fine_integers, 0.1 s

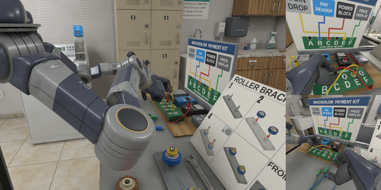R 514 -55 138, 11 56 -82, 98 -19 0, 15, tips 15 26 124, 15 68 125, 7 44 74, -10 40 66, -21 39 60. L 683 61 78, -8 -67 -74, -98 19 -7, 0, tips 18 -36 125, 16 -57 126, 6 -43 70, -10 -41 62, -22 -40 56. Base. Camera 145 -697 426, 43 83 -35, 89 -46 0
51395,-5484,13850,-20681,-17069,-6510,1472,1528,2591,12419,1528,6760,12481,666,4367,7428,-951,4006,6552,-2137,3924,5951,68288,6076,7832,15857,-19675,6920,0,1751,-3639,12479,1582,-5684,12619,643,-4349,6994,-978,-4103,6176,-2156,-4017,5588,0,0,0

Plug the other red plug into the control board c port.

51473,-5477,13825,-20683,-17066,-6500,1475,1506,2518,12423,1522,6732,12479,661,4353,7389,-957,3992,6507,-2099,3867,5956,68106,5972,6739,15894,-19691,6741,42,1529,-4507,12194,1685,-4848,12329,639,-4343,6976,-984,-4067,6207,-2122,-3966,5625,-9,-9,-2
